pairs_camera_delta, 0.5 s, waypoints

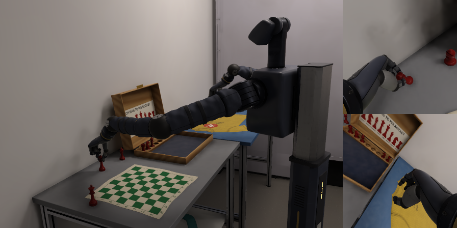R 272 -72 1809, 4 97 24, -90 -6 43, 22, tips 15 21 124, 15 73 125, 6 43 74, -10 40 66, -21 39 59. L -343 216 1439, 0 96 27, 89 12 -44, 4, tips 15 -32 124, 16 -58 125, 7 -44 69, -10 -41 62, -22 -39 56. Base. Camera 608, -4 -97 -24

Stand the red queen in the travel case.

R: position x=+0 y=+0 z=+0 thumb thumb_x=+0 thumb_y=+0 thumb_z=+0 index index_x=+0 index_y=-1 index_z=+0 middle middle_x=+0 middle_y=+0 middle_z=+0 ring ring_x=+0 ring_y=+0 ring_z=+0 little little_x=+0 little_y=+0 little_z=+0 | L: position x=+26 y=-60 z=-9 grip=-4 thumb thumb_x=+1 thumb_y=-11 thumb_z=-3 index index_x=+1 index_y=+10 index_z=-3 middle middle_x=+0 middle_y=+0 middle_z=-2 ring ring_x=+0 ring_y=-1 ring_z=-2 little little_x=+0 little_y=-1 little_z=-2 | base forward=+0 left=+0 turn_left=+0.0
